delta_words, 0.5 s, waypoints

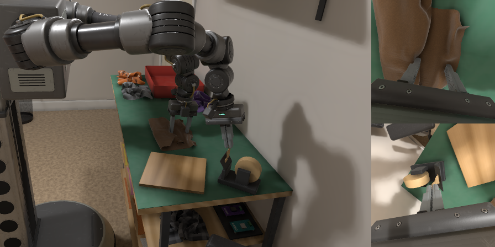R 174 476 850, 26 96 -10, -89 27 35, 1. L 25 593 1145, -6 100 -2, 97 7 24, 55. Base. Camera 608, 4 44 90, 100 -8 0

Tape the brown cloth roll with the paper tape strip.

R right 11 near 4 tipaway 1 tipleft 5 close 1 L left 1 down 3 tipleft 1 close 1 B500500500
